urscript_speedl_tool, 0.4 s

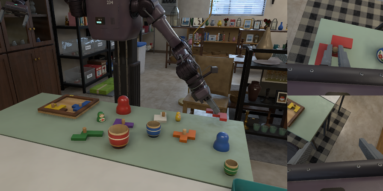R -744 55 1301, -3 73 -68, -95 -23 -20, 110. L 302 374 821, 63 77 -12, -20 1 -98, 13. Base. Camera 446, 0 36 93, 100 0 0

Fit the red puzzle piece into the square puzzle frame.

speedl(in_tool([0.000, 0.000, 0.000, 0.00, 0.00, 0.00]), a=5) # right
rq_move(0) # right
speedl(in_tool([0.048, 0.000, -0.091, -0.03, 0.00, 0.05]), a=5) # left
rq_move(255) # left
set_base([0.000, 0.000, 0.000])
